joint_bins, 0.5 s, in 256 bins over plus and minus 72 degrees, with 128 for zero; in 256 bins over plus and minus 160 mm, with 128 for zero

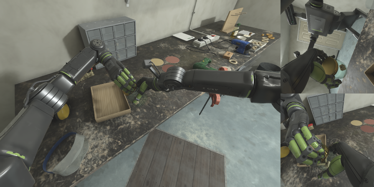R joints 95 22 -103 97 -108 35 -88, 499 99 158, -24 62 -75, 97 19 -15, 88, tips 15 -5 125, 21 98 125, 4 99 125, -13 99 122, -28 99 105. L joints 73 27 -53 52 128 -112 -127, 503 128 196, -1 -67 -75, 89 34 -32, 60, tips 16 -10 125, 21 -86 125, 4 -84 125, -13 -77 121, -27 -80 109. Torso joints 390. Camera 105 13 561, 70 11 -70, 15 -99 0

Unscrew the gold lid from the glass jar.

127 130 129 129 129 127 129 228 128 130 128 128 126 128 128 125 128 128 126 128 128 127 129 128 128 128 128 128 128 128 119 128 128 128 128 128 128 128 128 128 128 128 128 128 128 128 128
